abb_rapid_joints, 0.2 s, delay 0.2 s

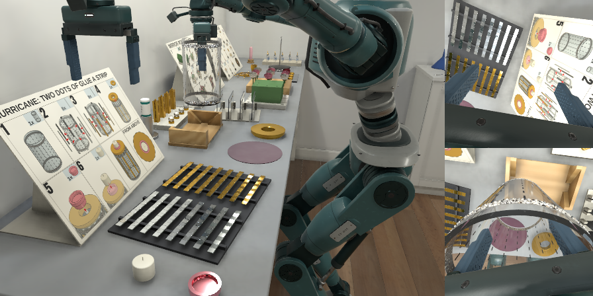R joints 101 4 -82 73 -82 101 -129, 471 43 260, 1 0 -100, 33 -94 0, 82. L joints 129 48 -132 50 -64 98 -96, 522 498 316, 0 1 -100, 100 -1 0, 110. Torso joints 369. Base. Camera 150 1097 459, 22 -89 -40, -97 -24 0
T_ROB_R: MoveAbsJ [101.4,3.6,-82.5,72.9,-81.8,100.7,-128.6], vmax, fine, tool0;
T_ROB_R: g_MoveTo 82.1;
T_ROB_L: MoveAbsJ [129.2,47.7,-132.1,49.5,-64.2,98.2,-96.2], vmax, fine, tool0;
T_ROB_L: g_MoveTo 110.0;
Set_torso [369.1];
Set_base [0.0,0.0,0.0];

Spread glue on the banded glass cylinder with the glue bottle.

T_ROB_R: MoveAbsJ [101.6,3.5,-82.4,72.9,-81.7,100.9,-128.5], vmax, fine, tool0;
T_ROB_R: g_MoveTo 110.0;
T_ROB_L: MoveAbsJ [129.3,47.8,-132.2,49.7,-64.2,98.2,-96.2], vmax, fine, tool0;
Set_base [22.6,-65.1,0.1];
